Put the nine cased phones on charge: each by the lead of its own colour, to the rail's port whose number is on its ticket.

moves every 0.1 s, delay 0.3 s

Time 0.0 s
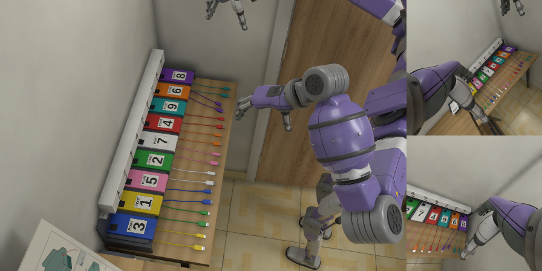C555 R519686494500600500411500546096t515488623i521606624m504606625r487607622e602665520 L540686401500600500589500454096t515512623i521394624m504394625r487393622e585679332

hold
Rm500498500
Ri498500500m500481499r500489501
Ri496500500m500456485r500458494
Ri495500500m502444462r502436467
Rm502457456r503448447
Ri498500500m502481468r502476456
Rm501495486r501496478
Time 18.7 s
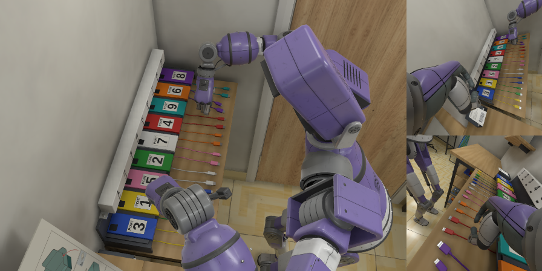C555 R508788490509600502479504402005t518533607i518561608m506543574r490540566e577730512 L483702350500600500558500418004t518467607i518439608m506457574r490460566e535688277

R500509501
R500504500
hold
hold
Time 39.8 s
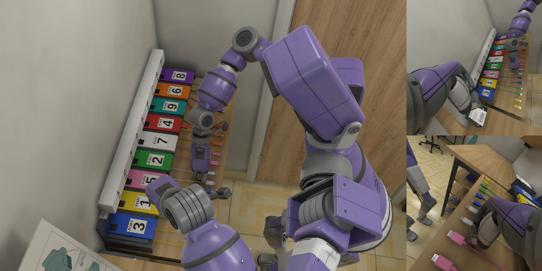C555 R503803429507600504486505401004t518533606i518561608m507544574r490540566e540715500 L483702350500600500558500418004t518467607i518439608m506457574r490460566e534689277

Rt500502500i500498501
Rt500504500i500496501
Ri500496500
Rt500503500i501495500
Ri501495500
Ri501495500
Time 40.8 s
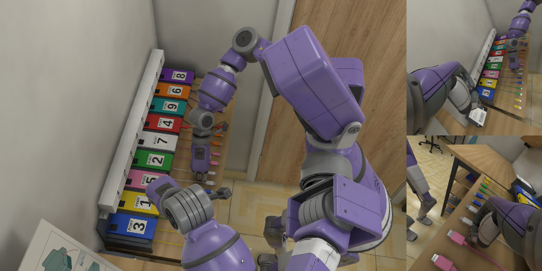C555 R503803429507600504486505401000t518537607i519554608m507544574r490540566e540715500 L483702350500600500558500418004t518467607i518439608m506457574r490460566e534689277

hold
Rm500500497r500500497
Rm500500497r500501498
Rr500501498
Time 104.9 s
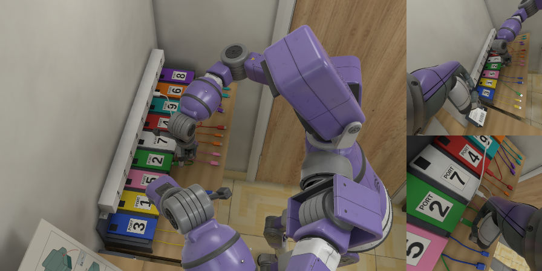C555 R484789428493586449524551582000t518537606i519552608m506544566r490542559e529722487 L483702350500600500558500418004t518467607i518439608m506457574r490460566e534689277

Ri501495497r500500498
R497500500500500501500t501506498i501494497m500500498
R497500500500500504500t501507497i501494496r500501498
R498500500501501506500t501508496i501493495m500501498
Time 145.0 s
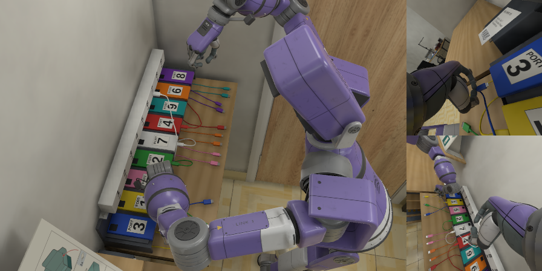C555 R502701463501600500419501442004t518533607i518561608m506544574r490540566e571692515 L478789368520598501492501600000t517462607i522448608m507455563r490457556e494711333

hold
hold
hold
hold
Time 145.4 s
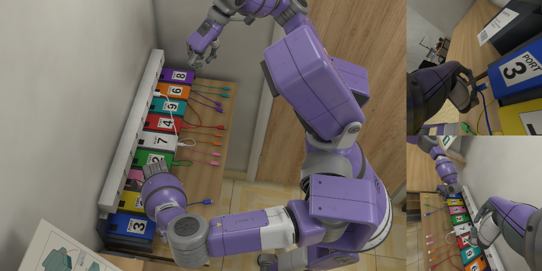C555 R502701463501600500419501442004t518533607i518561608m506544574r490540566e571692515 L477789368521598501491501600000t517462607i522448608m507455563r490457556e494711333

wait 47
L499501500
L498502500
L498503499
L498502499
L498501500
L498500501
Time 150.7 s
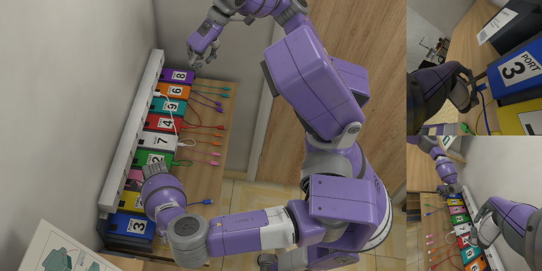C555 R502701463501600500419501442004t518533607i518561608m506544574r490540566e571692515 L476790368521598501491500600000t517462607i522448608m507455563r490457556e494711333

L498498501
L499496502
L500495502
L500496502e499493504
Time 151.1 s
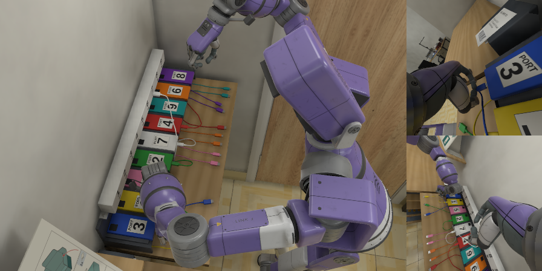C555 R502701463501600500419501442004t518533607i518561608m506544574r490540566e571692515 L475790368521598501491501600000t517462607i522448608m507455563r490457556e494711334

L500499501e498492505
L499502499e499494504
L499504498
L499502498
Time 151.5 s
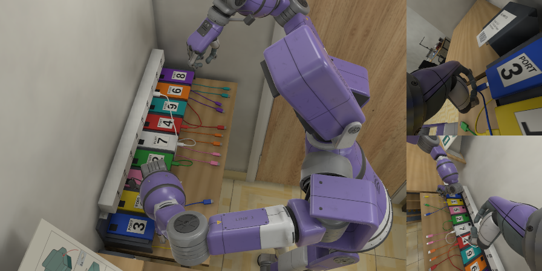C555 R502701463501600500419501442004t518533607i518561608m506544574r490540566e571692515 L475789368521598501491501600000t517462607i522448608m507455563r490457556e494709335

L499502499
L499499501
hold
L498499501
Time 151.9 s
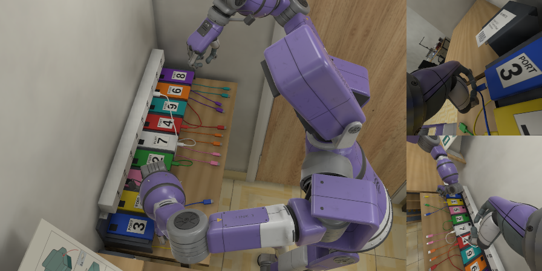C555 R502701463501600500419501442004t518533607i518561608m506544574r490540566e571692515 L475790368521598501491500600000t517462607i522448608m507455563r490457556e494708335

L497498501
L497496501
L497496500
hold
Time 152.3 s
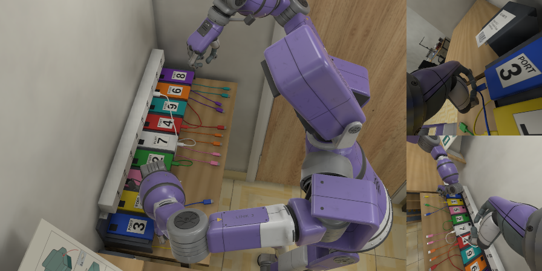C555 R502701463501600500419501442004t518533607i518561608m506544574r490540566e571692515 L475789368521598501491501600000t516462607i522448608m507455563r490457556e494708335

hold
hold
L497500501t503489493i499510493m500500501r500500501
L495500501499499500500t504486491i500513491
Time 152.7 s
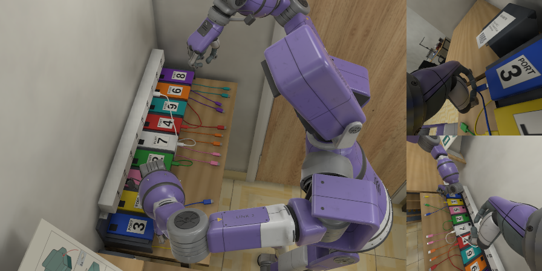C555 R502701463501600500419501442004t518533607i518561608m506544574r490540566e571692515 L475788368521598501491501600000t516462607i522448608m507455563r490457556e494708335

L493499501
L492499501t505485491
L492500501i503514490m500500499r500500499
L491500501
L489500501
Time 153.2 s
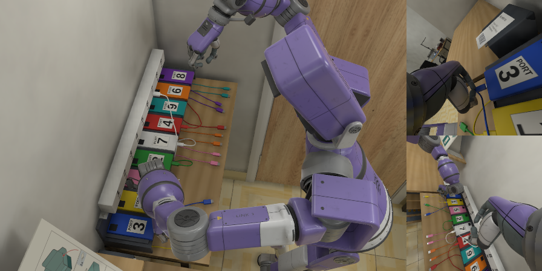C555 R502701463500600500419501442004t518533607i518561608m506544574r490540566e571692515 L474788368521598500491502600000t514462606i519448608m507455563r490457556e493708337

L489500501
L488499502
L487498502
L486499502
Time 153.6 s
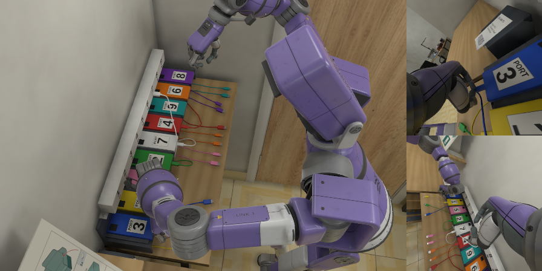C555 R502701463500600500419501442004t518533607i518561608m506544574r490540566e571692515 L473789368522598500491502600000t513461606i519447609m507455563r490457555e493709337

L484499502t507486491i504516488
L483498502
L481498502
L497502500500500500500
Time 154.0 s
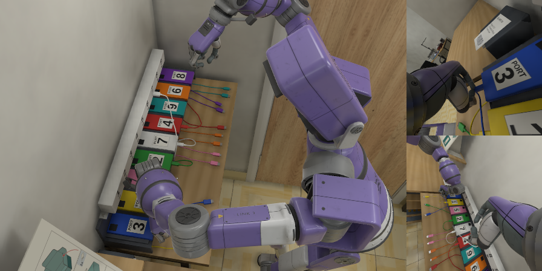C555 R503701462500600500419500442004t518533607i518561608m506544574r490540566e571692515 L472789369522598500491502600000t512460606i519446610m507455562r490457555e493709338

hold
hold
hold
hold
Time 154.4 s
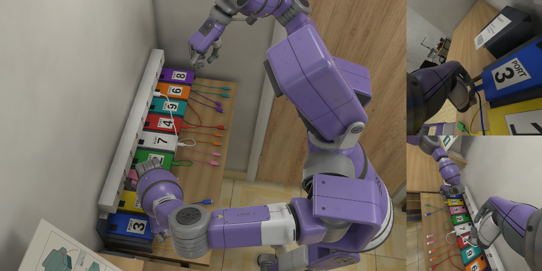C555 R503701463500600500418500442004t518533607i518561608m506544574r490540566e571691515 L472789369521598500490502600000t513459606i519446610m507455562r490457555e493709338

hold
L499499500
L501499500
L501500500
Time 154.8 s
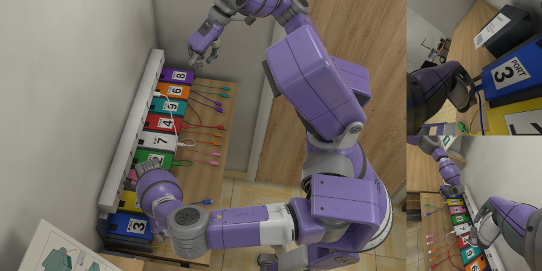C555 R502701463500600500418501442004t518533607i518561608m506544574r490540566e571692515 L472789369522598500490502600000t513459606i519446610m507455562r490457555e493710338

L501500500
hold
hold
hold
hold
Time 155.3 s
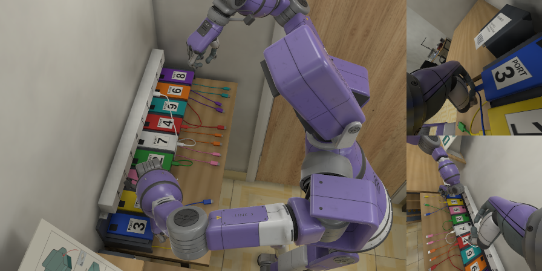C555 R502701463501600500418501442004t518533607i518561608m506544574r490540566e571692515 L473789369522598500490502600000t514460606i519447609m507455562r490457555e493709337

Lt505487493i503514490m500500501r500500501
Lt504495496i501506494m500500504r500502504
Lt504504500i500496498m499501509r500504507
Lt503507501i499492499m499501507r500502507
Lt503507501i499491500r500501506
Lt502506501m500500502r500500504
Lt502504500i500498500m500500502
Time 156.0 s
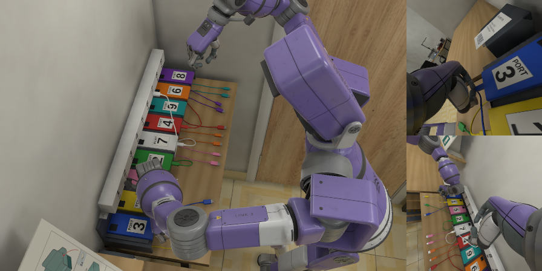C555 R502701463501600500419501442004t518533607i518561608m506544574r490540566e571692515 L473789369522598500491502600000t516462606i519445607m506456568r490460561e493710337

Lt500501500m500500502
Lt500499500i500501500m500500502
Lt499498500m500500502
L500498500
L500495500
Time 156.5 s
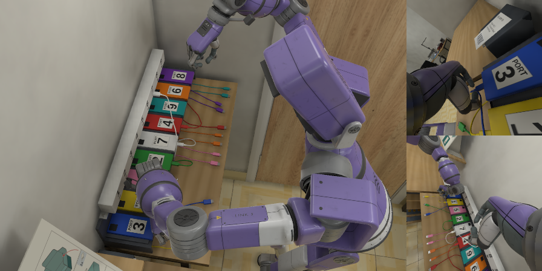C555 R502701463501600500419501442004t518533607i518561608m506544574r490540566e571692515 L473789369522598500490502600006t518469607i518438608m506456572r490460566e493710337

L501490502500503500500
L502486506500507500500
L505482513500515501500
L508479522501525502500e499480509
L510477529501533502500e499476513
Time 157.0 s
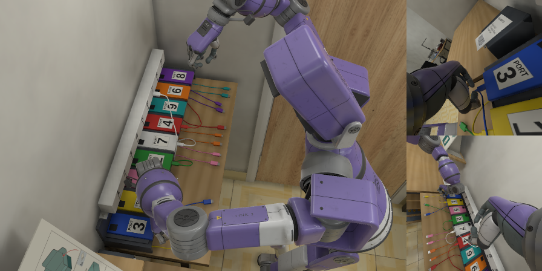C555 R502701463501600500419501442004t518533607i518561608m506544574r490540566e571692515 L473786369522598500494502600005t517467607i518438608m506457574r490460566e493707337

L512477533502539502500e500477514
L514479535502541502500e501478513
L514478536503542502500
L513484536504543502500
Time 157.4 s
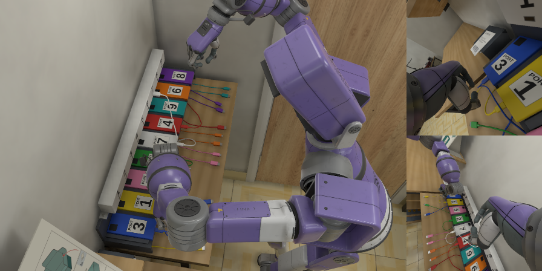C555 R502701463501600500419501442004t518533607i518561608m506544574r490540566e571692515 L477777379518598493534501594005t517467607i518438608m506457574r490460566e493698342

L512488537504543501500
L511493537504543500500e502487505
L510497536504543500500e502489502
L509499536504543500500e501493497
